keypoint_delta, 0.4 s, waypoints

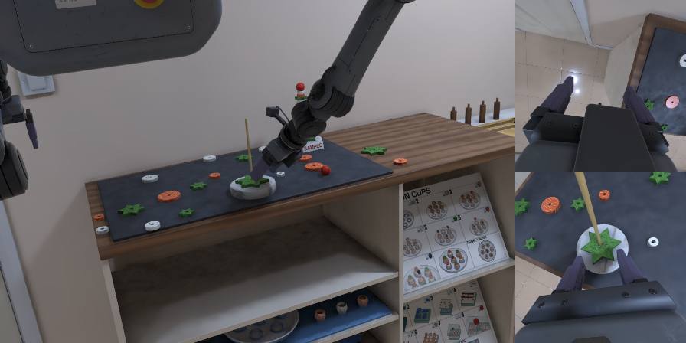R -25 440 1229, -55 71 44, 62 0 79, 59. L -630 303 1188, -11 96 27, 93 0 37, 94. Base. Camera 513, -3 34 94, 100 10 0

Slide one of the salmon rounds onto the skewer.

R454483457488498488512500516 L499500500501500500501500500 B500500500
